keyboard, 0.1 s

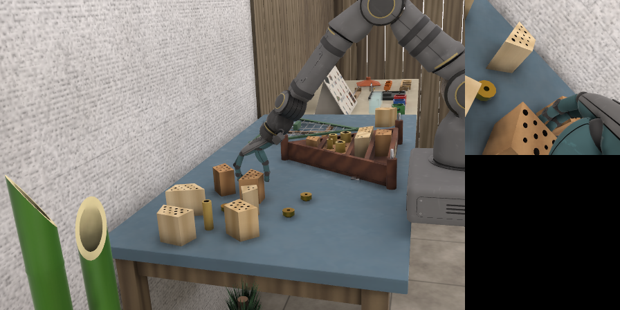R 22 426 1220, 0 100 0, -92 0 39, 60, tips 12 3 105, 20 76 106, 5 76 106. Base. Camera 491, -2 28 96, 100 8 0

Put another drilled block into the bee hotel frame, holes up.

> x7 thumb 0 2 0 index 0 -1 0 middle 0 -1 0
